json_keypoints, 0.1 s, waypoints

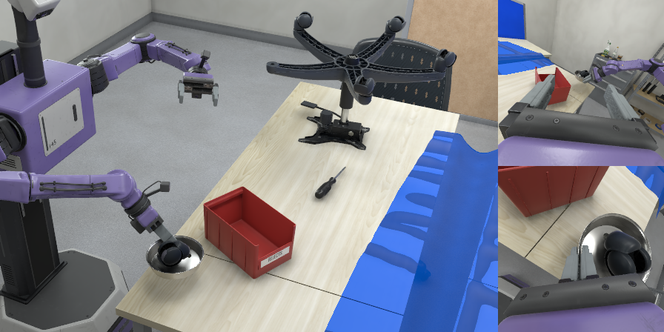R 617 -215 105, 61 15 -78, 63 -69 36, 8. L 498 194 316, 46 -88 -7, -88 -47 11, 94. Camera 1271 -1350 1203, -30 78 -55, 92 38 4
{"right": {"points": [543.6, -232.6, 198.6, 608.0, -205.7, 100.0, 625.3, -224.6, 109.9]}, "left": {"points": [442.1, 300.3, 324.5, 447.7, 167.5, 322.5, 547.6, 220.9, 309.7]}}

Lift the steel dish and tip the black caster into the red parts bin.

{"right": {"points": [542.3, -215.7, 222.2, 608.7, -189.5, 125.2, 622.0, -203.0, 132.8]}, "left": {"points": [441.8, 300.3, 324.7, 447.4, 167.6, 322.8, 547.3, 221.0, 309.9]}}
